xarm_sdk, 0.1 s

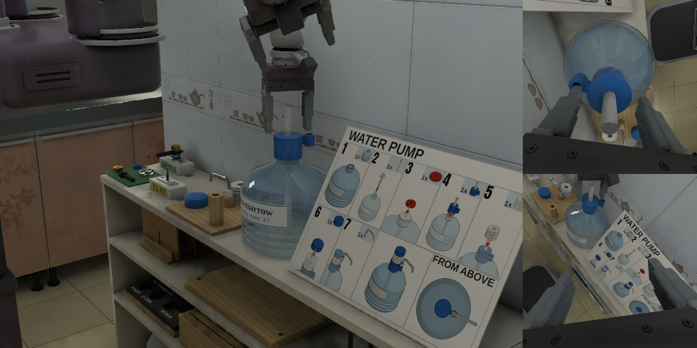R 299 -281 452, 56 39 -73, 80 -48 36, 94. L 489 -25 256, 0 0 -100, -92 39 0, 70. Base. Camera -337 -1069 583, 56 77 -31, 81 -59 -1
right.set_servo_cartesian([299.2, -281.2, 452.3, 154.0, -35.5, 74.6])
right.set_gripper_position(850)
left.set_servo_cartesian([488.7, -25.2, 256.2, 179.8, 0.1, -113.0])
left.set_gripper_position(630)
base.move(0.0, 0.0, 0.0)

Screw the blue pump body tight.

right.set_servo_cartesian([299.2, -281.2, 452.2, 153.9, -35.5, 74.6])
left.set_servo_cartesian([489.0, -25.6, 256.3, 180.2, -0.1, -87.5])
base.move(0.0, -0.1, 0.0)
